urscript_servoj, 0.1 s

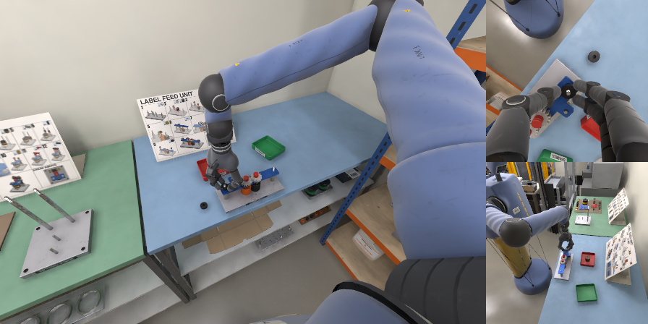R joints 108 33 -113 126 -71 5 135, 598 -113 105, 0 1 -100, 70 71 0, 21, tips 0 -22 177, 15 21 178, -15 21 177. Torso joints 704. Base. Camera 135 -31 674, 68 -23 -70, -32 -95 0
servoj([1.8905, 0.5796, -1.9693, 2.1984, -1.2375, 0.0886, 2.3596])
rq_move(221)
set_thumb([0.000, -0.022, 0.177])
set_index([0.015, 0.021, 0.178])
set_middle([-0.015, 0.021, 0.177])
set_torso([0.704])
set_base([0.000, 0.000, 0.0000])

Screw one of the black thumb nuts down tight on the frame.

servoj([1.9085, 0.5760, -1.9891, 2.1966, -1.2213, 0.0987, 1.9705])
rq_move(214)
set_thumb([0.000, -0.025, 0.177])
set_index([0.015, 0.023, 0.178])
set_middle([-0.015, 0.025, 0.177])
set_base([0.000, 0.000, 0.0003])
